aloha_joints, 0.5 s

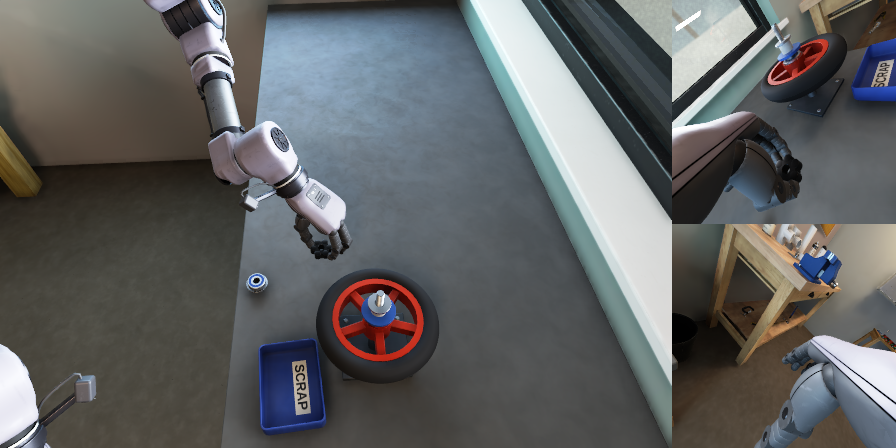R joints 52 -21 9 138 31 -137, 619 68 81, 0 0 -100, 100 0 0, 96, tips 15 -12 123, 26 105 124, 5 106 125, -16 106 122, -40 102 103. L joints -26 25 95 -12 -48 68, 306 482 54, 0 0 -100, -70 -71 0, 29, tips 15 -25 124, 22 -69 125, 5 -69 125, -12 -43 56, -28 -40 50. Torso joints 644. Base. Camera 789 349 735, -60 20 -77, 34 94 -1
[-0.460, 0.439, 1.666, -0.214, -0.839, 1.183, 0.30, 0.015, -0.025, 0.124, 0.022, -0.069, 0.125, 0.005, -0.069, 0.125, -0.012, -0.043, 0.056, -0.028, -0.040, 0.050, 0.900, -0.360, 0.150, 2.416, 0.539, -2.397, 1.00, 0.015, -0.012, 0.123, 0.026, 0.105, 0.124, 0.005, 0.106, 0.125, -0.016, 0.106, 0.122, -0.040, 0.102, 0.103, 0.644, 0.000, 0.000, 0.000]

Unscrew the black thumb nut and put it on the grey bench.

[-0.405, 0.379, 1.506, -0.281, -0.726, 1.192, 0.33, 0.014, -0.025, 0.124, 0.022, -0.070, 0.125, 0.005, -0.070, 0.125, -0.012, -0.043, 0.056, -0.028, -0.040, 0.050, 0.900, -0.359, 0.150, 2.416, 0.539, -2.397, 1.00, 0.015, -0.012, 0.123, 0.026, 0.105, 0.124, 0.005, 0.106, 0.125, -0.016, 0.106, 0.122, -0.040, 0.102, 0.103, 0.644, 0.000, 0.000, 0.000]
